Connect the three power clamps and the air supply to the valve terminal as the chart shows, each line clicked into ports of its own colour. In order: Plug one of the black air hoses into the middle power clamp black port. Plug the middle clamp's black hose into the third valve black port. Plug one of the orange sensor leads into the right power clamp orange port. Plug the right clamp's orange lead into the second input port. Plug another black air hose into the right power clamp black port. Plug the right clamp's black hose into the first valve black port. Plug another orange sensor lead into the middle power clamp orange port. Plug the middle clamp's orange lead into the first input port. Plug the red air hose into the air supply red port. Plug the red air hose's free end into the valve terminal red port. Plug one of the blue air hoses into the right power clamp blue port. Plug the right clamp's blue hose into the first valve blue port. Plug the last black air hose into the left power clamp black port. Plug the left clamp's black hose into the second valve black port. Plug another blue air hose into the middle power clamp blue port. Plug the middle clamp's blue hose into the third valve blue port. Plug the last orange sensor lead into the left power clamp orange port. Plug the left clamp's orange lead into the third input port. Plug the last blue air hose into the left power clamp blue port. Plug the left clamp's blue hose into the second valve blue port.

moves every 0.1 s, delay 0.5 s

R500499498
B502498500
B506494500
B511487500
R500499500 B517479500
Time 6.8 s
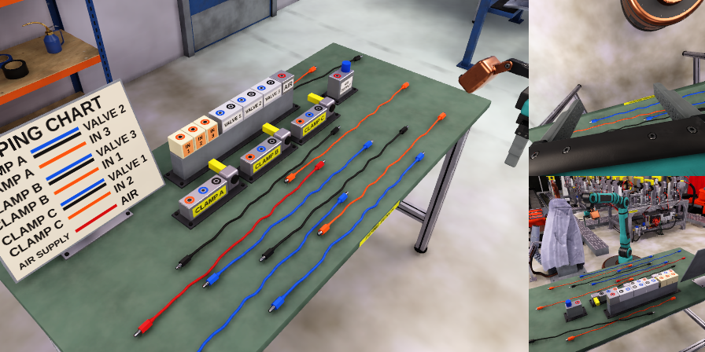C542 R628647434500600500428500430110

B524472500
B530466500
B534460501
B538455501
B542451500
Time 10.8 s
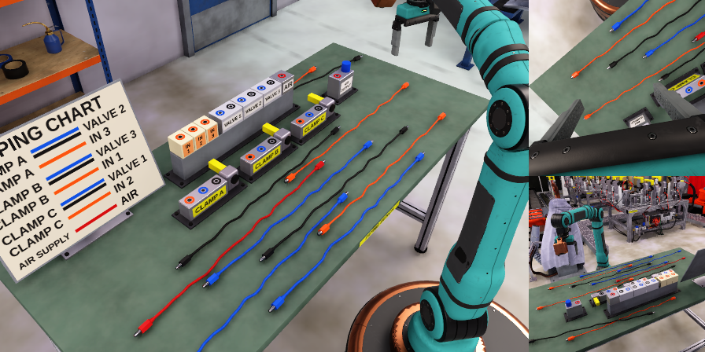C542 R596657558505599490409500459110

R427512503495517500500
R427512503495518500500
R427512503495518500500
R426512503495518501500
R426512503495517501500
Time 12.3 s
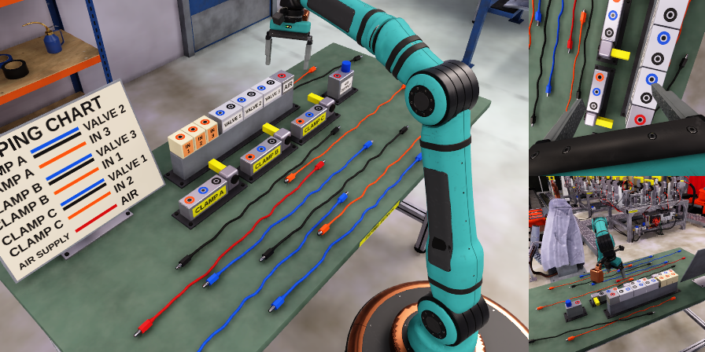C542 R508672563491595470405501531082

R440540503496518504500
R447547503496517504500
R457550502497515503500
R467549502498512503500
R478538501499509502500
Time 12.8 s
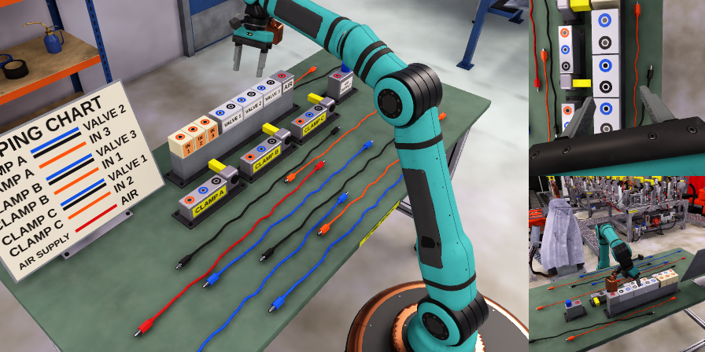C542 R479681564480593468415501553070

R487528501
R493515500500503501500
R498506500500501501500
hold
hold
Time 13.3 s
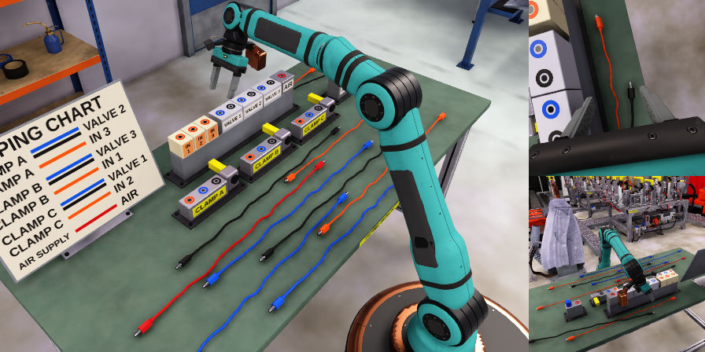C542 R461700565471590469428501569070

hold
hold
hold
hold
R501498499
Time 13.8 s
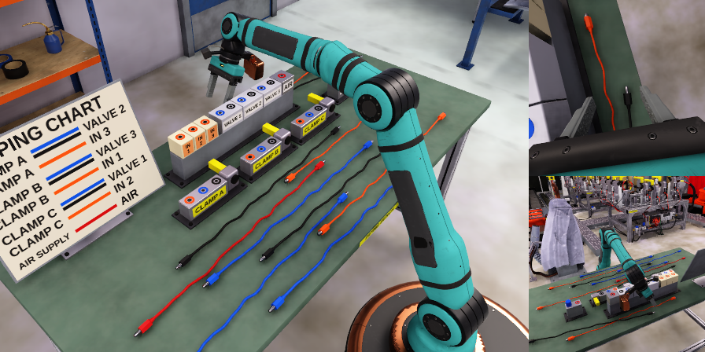C542 R459704565469590469429500571070

R501497499
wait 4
R500506502500501500460
R500513504500503500460
R500523508500505500460
R500528510500506500479
R501531510500506500500
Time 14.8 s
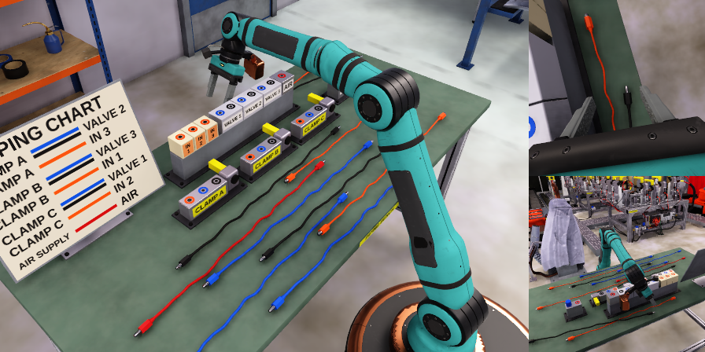C542 R459704565469590469429500571070

R500532509501505500500
R501528506501504500500
R500523503
R501517501
R500513499
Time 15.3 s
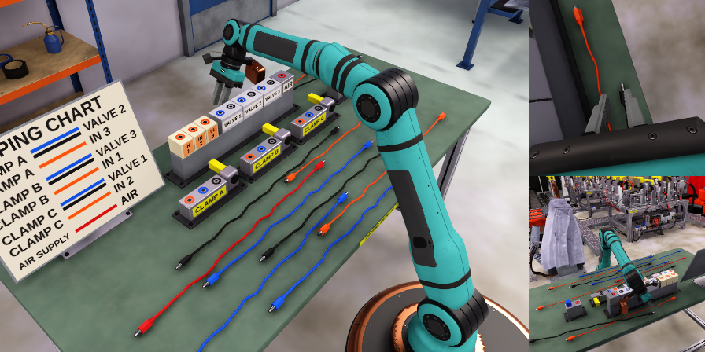C542 R459712568467590470433500575024

R500509499
R500506499
hold
hold
hold
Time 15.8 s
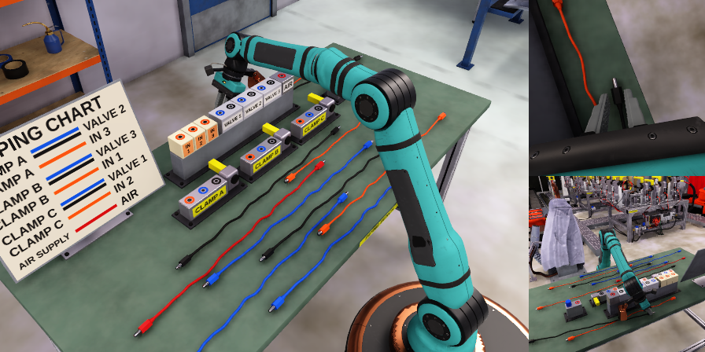C542 R459722570466590472436500577024

R501498499500500500476
hold
hold
hold
hold
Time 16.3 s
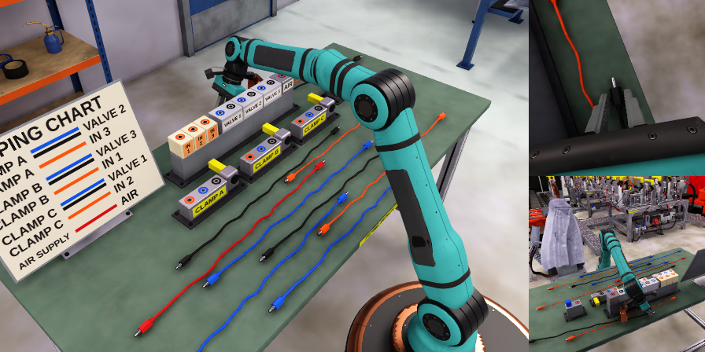C542 R459724570466590472436500577024

hold
R496497494
R489495486
R478491472
R468486461
R461480452
R459474450
R464462454
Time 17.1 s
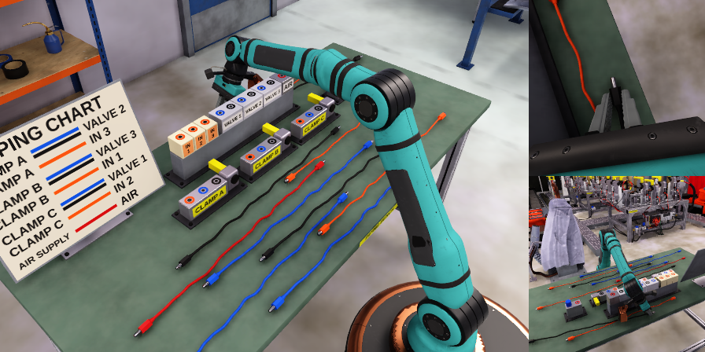C542 R458723569466590472436500577017

R471450462
R481438474
R491432484
R503429488
R514431487
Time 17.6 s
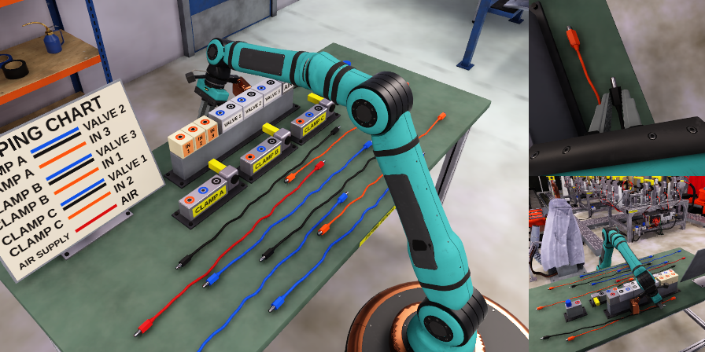C542 R444716552467590472436500577017

R529440479500498500500
R540451471502496498500
R547465466505491495500
R548474465508487492500
R542483470510484489500
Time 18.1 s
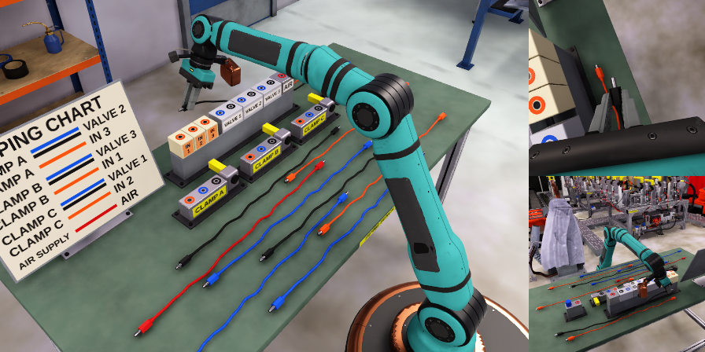C542 R440690544467590472436500577017

R536488475512483488500
R530491480513482488500
R527493483514481489500
R528494485515481490500
R527496486515481491500
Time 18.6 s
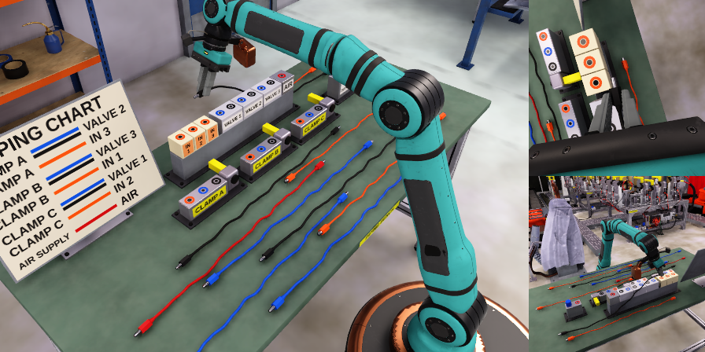C542 R457675531476594476427499569017

R529496488515482492500
R529498489516482493500
R530498490516482494500
R530498490517482495500
R530498489517482495500
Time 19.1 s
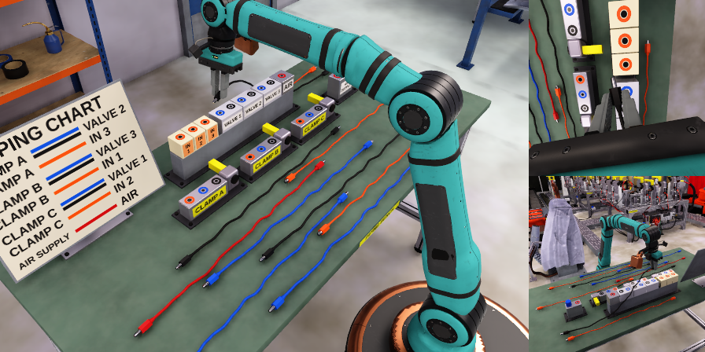C542 R468673525495599491412500548017

R530498490517482496500
R530499490517481497500
R530500490517481498500
R529501490518481499500
R528503491518482500500
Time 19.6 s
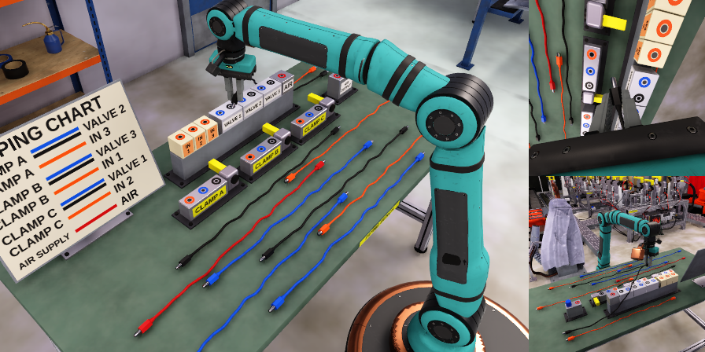C542 R480673520503599513403500524017

R527506491517482501500
R526510491517482502500
R525514492517482503500
R524517492517482504500
R523518492517481505500
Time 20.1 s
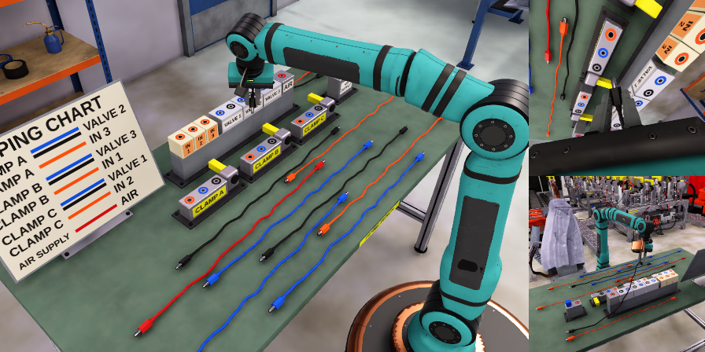C542 R491673517499593537400500498017

R522519492516481506500
R522519492516481507500
R521520492516482507500
R520520494516482508500
R517520497516483509500
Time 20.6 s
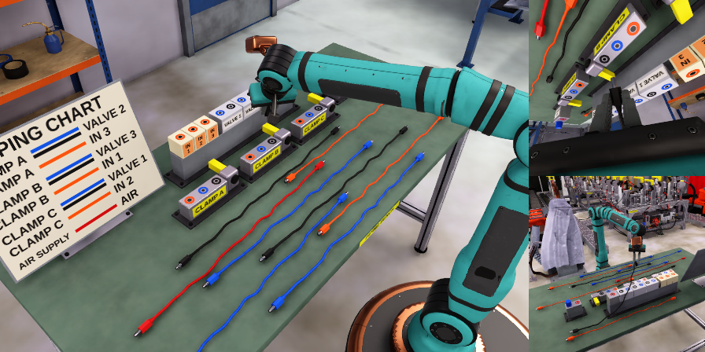C542 R501679514484582556404500473017

R510520504516486510500
R503520511516489511500
R494520517514492510500
R487519521511495508500
R483517524508497506500
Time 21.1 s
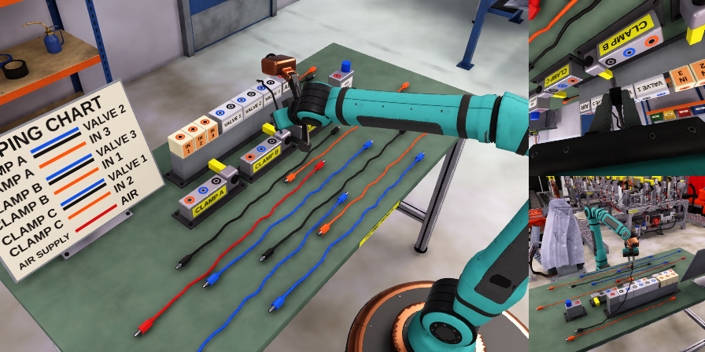C542 R509688511461565565414500449017

R483514522506498505500
R486510518
R491506512
R496502506501500501500
hold
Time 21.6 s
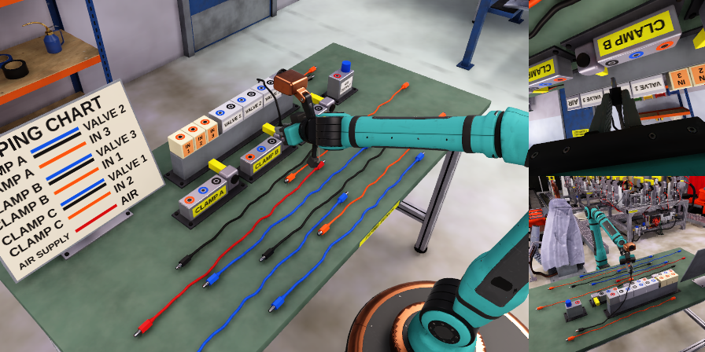C542 R507696518447547571420500440017

hold
R501498499501500500500
hold
hold
hold
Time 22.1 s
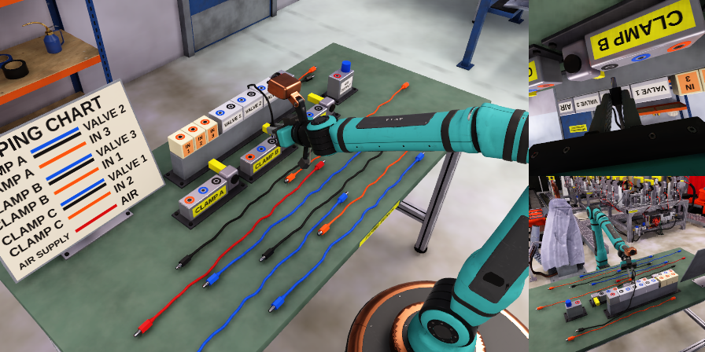C542 R503699523445543571421500439017

R501506501
R501512502
R501515502
R500512500
R501509499
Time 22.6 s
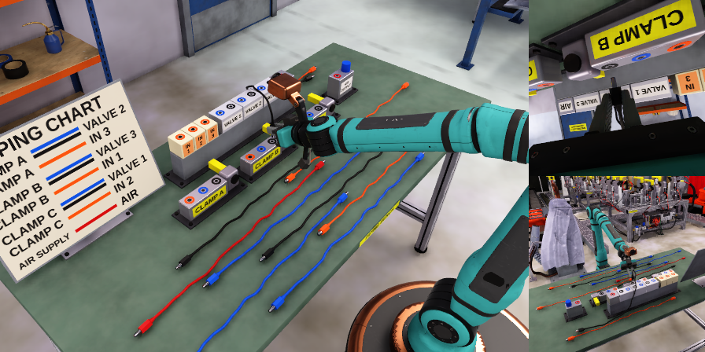C542 R503699523445542572421500439017

R500507499
hold
hold
hold
hold
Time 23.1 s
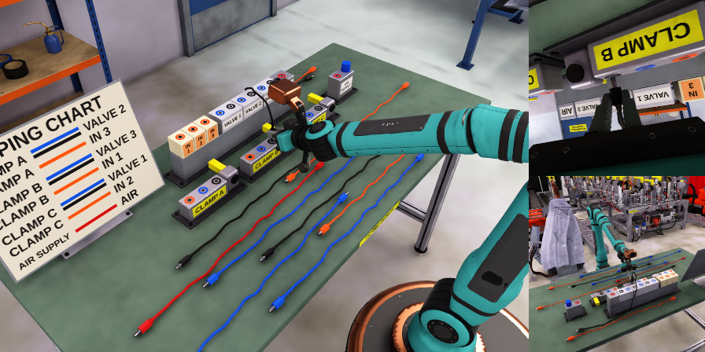C542 R503704524445542572421500439017

R501501499
R501505499
R501510499
R501513499
R501513499
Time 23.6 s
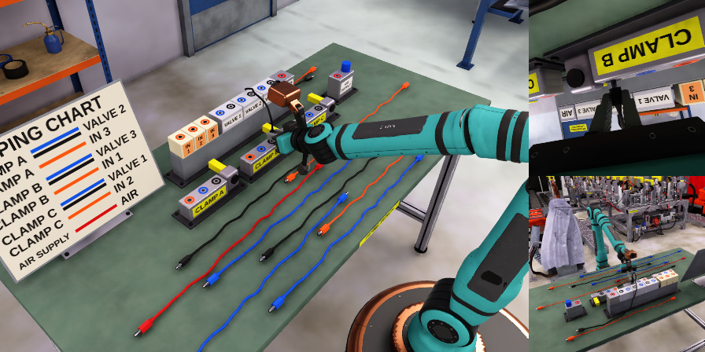C542 R503705524445542572421500439017

hold
hold
hold
hold
R501502499
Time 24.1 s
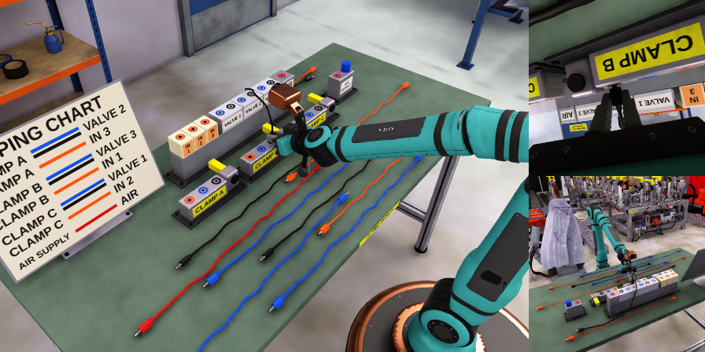C542 R503707524444541572421500439017

R501498499
hold
R501497499
hold
hold
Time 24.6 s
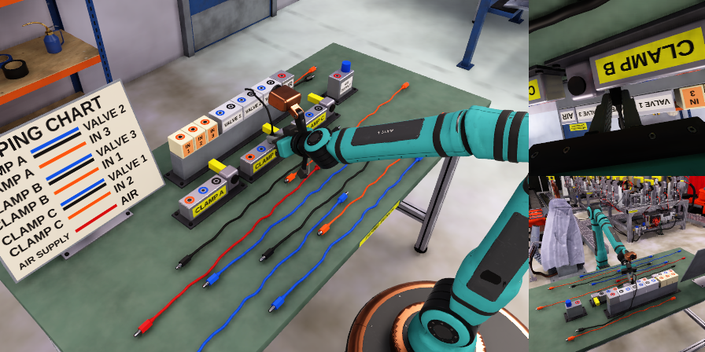C542 R503708524444541572421500439017

hold
R501497499500500501515
R501497499500500501511
hold
hold
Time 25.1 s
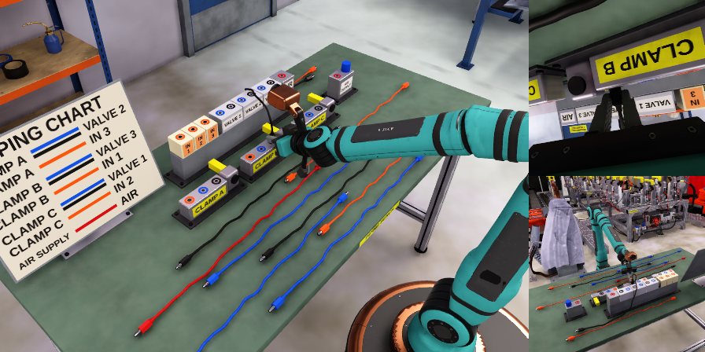C542 R502708524445542572421500439017

R502498499
R505494496
R509488491500500499500
R514479484498500498500
R517473479497500497500
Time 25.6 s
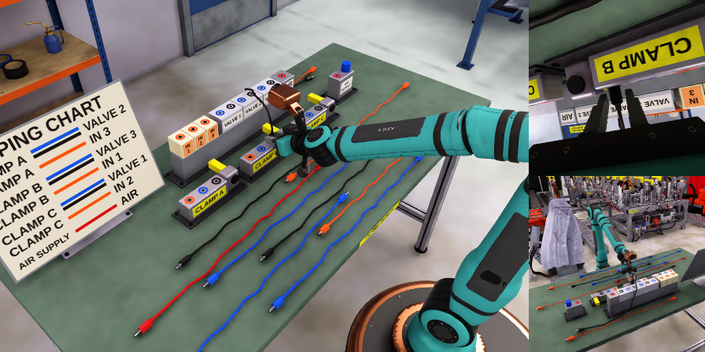C542 R502707524444542571421499439027

R519469477496500497500
R518470479495499496500
R517473483494499496500
R515476486494498495500
R515478488493498495500
R515479492493497494500
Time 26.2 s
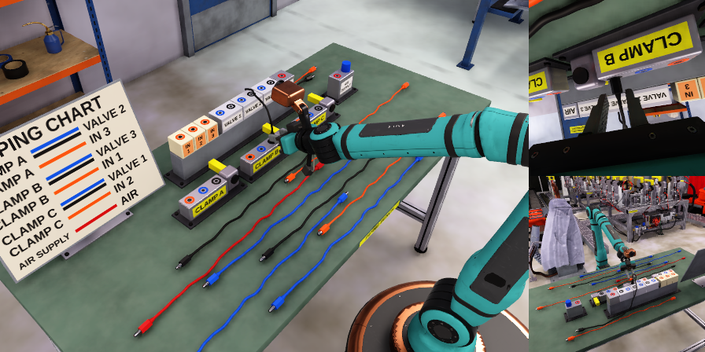C542 R507701519445545571421500439028

R515484501491495493500
R514488509490493491500
R513491518489490491500
R511495528489488490500
R511499537489485489500
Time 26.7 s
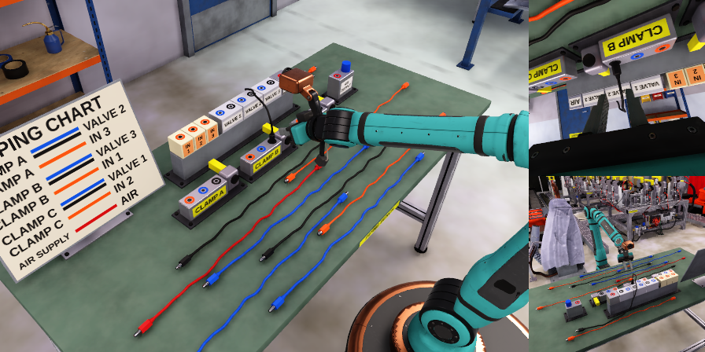C542 R513691513447553566422500438028

R510502546489484488500
R511504552490482487500
R511505555490482486500
R511506556490481486500
R511506557491482485500
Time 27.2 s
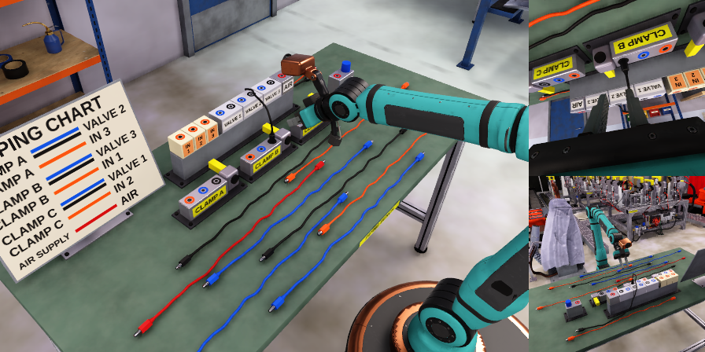C542 R519687519448568551429500429028

R511507557492482484500
R512507557493482484500
R512507556493482483500
R512507556494482483500
R511507556495482483500
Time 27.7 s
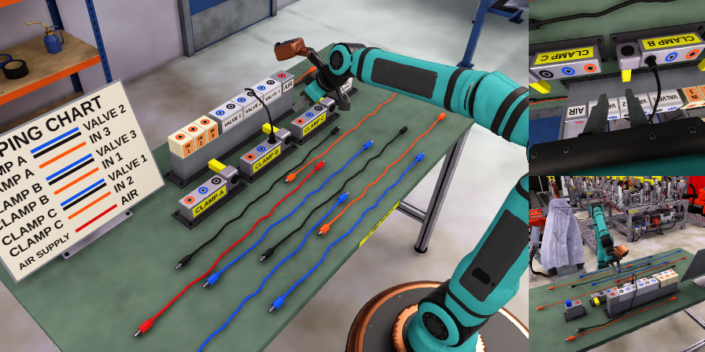C542 R522689540453584528449500414028

R511507557496482482500
R511507557497482482500
R511506556498482482500
R511506556499482482527
R511506556500482482500
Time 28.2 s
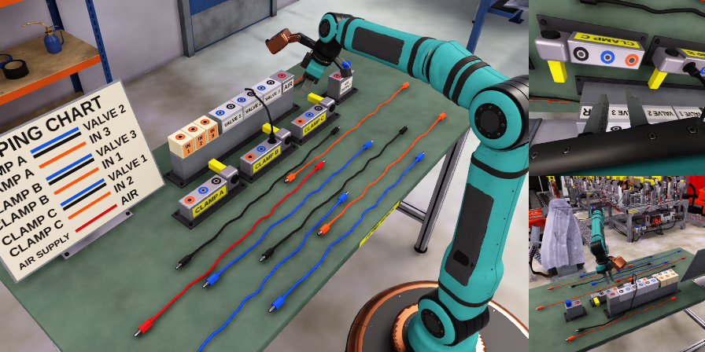C542 R527692563469595509473500404028

R511507556501482482500
R511507556502482482500
R511507556503482482500
R510507555504482482500
R510508555505482482500
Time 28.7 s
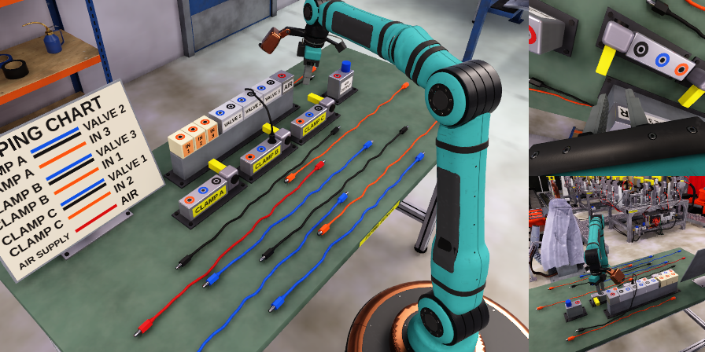C542 R531695586492600500498500400042

R510510553506482482500
R509514550506482483500
R508523542507483484500
R506530532506485486500
R504530520506489490500
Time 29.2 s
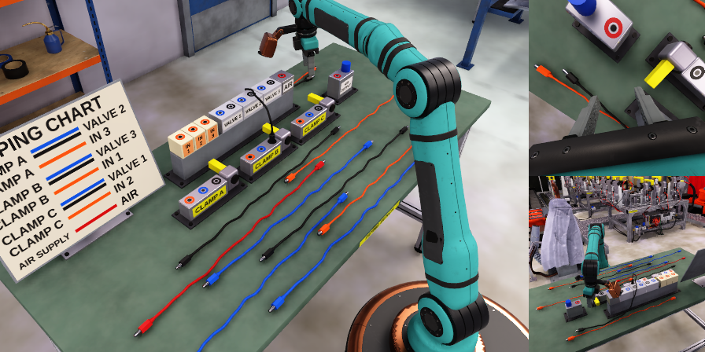C542 R536699610516599504524500403055

R502523511504493494500
R501514504
R500506501501498499500
hold
hold
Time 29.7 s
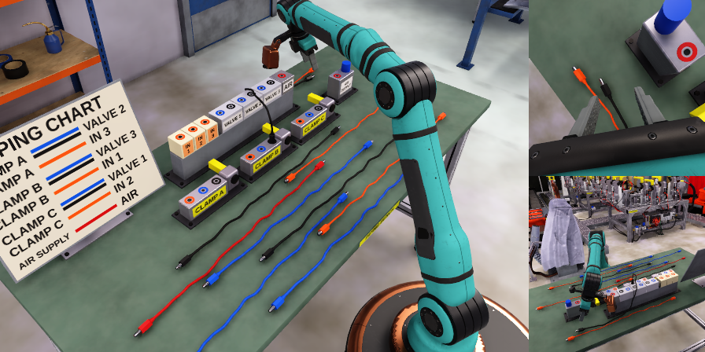C542 R539708628535592517546499411055

hold
R500498498
hold
hold
R499498498
